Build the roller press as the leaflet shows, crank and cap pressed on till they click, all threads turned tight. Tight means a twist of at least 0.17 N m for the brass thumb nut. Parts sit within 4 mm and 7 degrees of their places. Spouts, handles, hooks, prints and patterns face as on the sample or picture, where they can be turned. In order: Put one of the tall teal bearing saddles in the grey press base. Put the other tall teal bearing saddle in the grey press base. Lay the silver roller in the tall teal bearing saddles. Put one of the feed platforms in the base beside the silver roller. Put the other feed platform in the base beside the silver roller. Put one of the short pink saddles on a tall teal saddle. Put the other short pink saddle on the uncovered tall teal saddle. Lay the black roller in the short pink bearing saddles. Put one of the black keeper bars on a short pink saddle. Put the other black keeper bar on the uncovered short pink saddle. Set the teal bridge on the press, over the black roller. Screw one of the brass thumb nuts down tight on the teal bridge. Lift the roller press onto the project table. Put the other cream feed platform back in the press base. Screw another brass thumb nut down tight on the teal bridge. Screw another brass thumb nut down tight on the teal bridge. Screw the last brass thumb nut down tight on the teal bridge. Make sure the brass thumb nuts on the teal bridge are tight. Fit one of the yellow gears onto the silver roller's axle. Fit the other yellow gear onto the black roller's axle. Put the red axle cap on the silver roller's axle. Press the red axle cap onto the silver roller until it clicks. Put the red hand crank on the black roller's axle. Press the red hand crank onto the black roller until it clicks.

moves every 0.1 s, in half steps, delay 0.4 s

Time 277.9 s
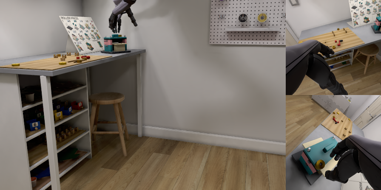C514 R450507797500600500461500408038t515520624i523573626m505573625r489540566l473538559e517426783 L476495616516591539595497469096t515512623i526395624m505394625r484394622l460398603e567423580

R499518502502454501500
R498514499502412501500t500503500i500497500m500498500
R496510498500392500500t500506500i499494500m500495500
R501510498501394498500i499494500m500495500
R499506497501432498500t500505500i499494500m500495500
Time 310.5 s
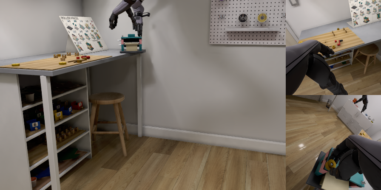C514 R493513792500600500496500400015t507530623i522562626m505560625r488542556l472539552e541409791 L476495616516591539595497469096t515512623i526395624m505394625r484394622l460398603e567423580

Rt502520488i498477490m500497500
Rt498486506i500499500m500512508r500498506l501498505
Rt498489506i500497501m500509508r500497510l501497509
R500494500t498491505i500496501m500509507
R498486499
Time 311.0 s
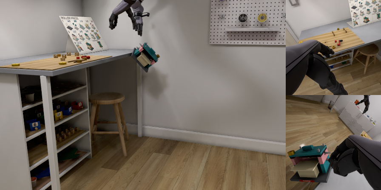C514 R493513793500600500500500400000t517551618i521556625m505541617r488543556l472540550e541410790 L476495616516591539595497469096t515512623i526395624m505394625r484394622l460398603e567423580

R498480499t498491501i500504499m500510501
R498478499499500502500t499490500i501508499m500512500
R500480500t500488500i501512500m500513500
R500480500t500489501i501512500m500511501
R500486500t500489501i501511500m500511501
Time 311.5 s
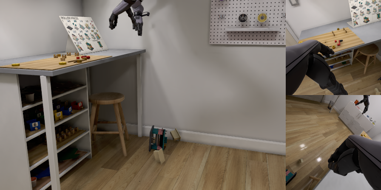C514 R493512792500600500500500400000t516542623i521553626m505550625r489540566l473537559e541408791 L476495616516591539595497469096t515512623i526395624m505394625r484394622l460398603e567423580

Rt500492500i501509499m500509500
Rt500495500
hold
hold
hold
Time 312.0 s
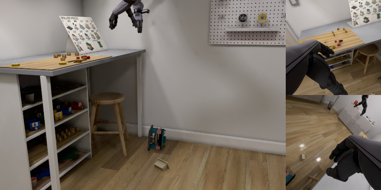C514 R493507792500600500500500400027t515525624i522568626m505568626r489540566l473537559e540400796 L476495616516591539595497469096t515512623i526395624m505394625r484394622l460398603e567423580

hold
Rt500499500i500501501
Rt500492501i501509502m500505501r500499505l500500501
Rt500481502i502519502m500516502r500502526l501497514
Rt500473499i503526499m500524501r498529551l499511539
Rt501477497m500524499r496557548l492543546
Rt501486497i501512497m500517498r495556526l487563527
Rr497538504l490547505
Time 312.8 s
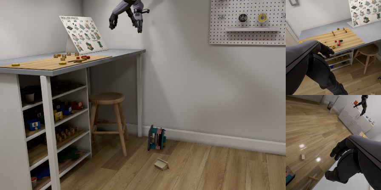C514 R493507792500600500500500400042t515518625i523577626m505575625r489539567l473537560e540400796 L476495616516591539595497469096t515512623i526395624m505394625r484394622l460398603e567423580

Rr498517498l495524494
Rl498509496
R496500498503506495500
R491500496509514487500
R485500490517528475500
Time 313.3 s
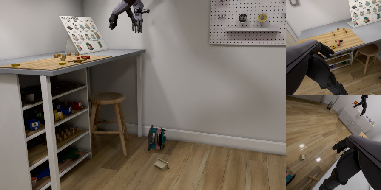C514 R493507792500600500500500400096t515488623i526605625m505605625r485599623l462593607e540400796 L476495616516591539595497469096t515512623i526395624m505394625r484394622l460398603e567423580

R481500488522542464500
R478500487526552461500
R475502488528556465500
R477502489531558469500
R478502489531560473500
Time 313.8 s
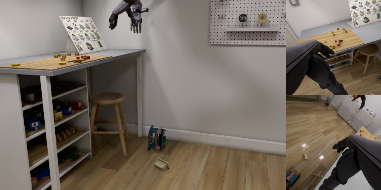C514 R491507792510599506490507401096t515488623i526606624m505606625r484606622l460602603e540401795 L476495617516591539595497469096t515512623i526395624m505394625r484394622l460398603e567423580

R478502489533562478500
R479502492532562485500
R480502490530564488500
R481500493530564493500
R481500493530568497500
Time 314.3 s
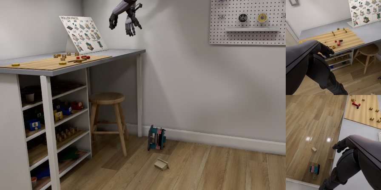C514 R487506789546587516450540424096t515488623i526606624m505606625r484606622l460602603e542413788 L476495616516591539595497469096t515512623i526395624m505394625r484394622l460398603e567423580

R484500492529566501500
R484500492529566505500
R484498492528564511500
R487498494526566515500
R488498492524564519500
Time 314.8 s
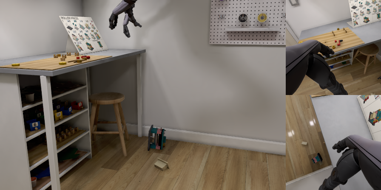C514 R482506787561579506424561478096t515488623i526606624m505606625r484606622l460602603e544422781 L476495616516591539595497469096t515512623i526395624m505394625r484394622l460398603e567423580

R488498492522564524500
R489498490520562528500
R491498491519564529500
R489500490517562533500
R491500491515558538500
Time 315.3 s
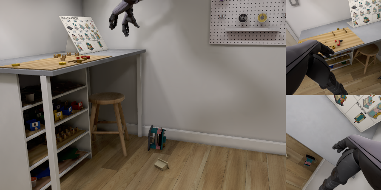C514 R477506784551585490424550541096t515488623i526606624m505606625r484606622l460602603e550428772 L476495617516591539595497469096t515512623i526395624m505394625r484394622l460398603e567423580

R494500490513558542500
R494500490512558544500
R492500489510554547500
R492500489507548548500
R495502488507544546500
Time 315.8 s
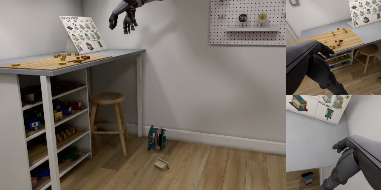C514 R473506782516598485450521584096t515488623i526606624m505606625r484606622l460602603e558432760 L476495616516591539595497469096t515512623i526395624m505394625r484394622l460398603e567423580

R494504490505538540500
R494502490501528534500
R496502494500520527500
R496502498500514518500
R498502499501510512500
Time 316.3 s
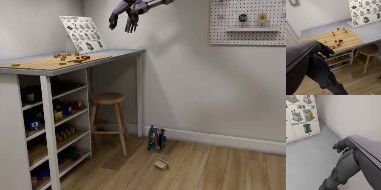C514 R470506779469595497492501600096t515488623i526606624m505606625r484606622l460602603e564437743 L476495616516591539595497469096t515512623i526395624m505394625r484394622l460398603e567423580

hold
hold
hold
B499500500
B492498498
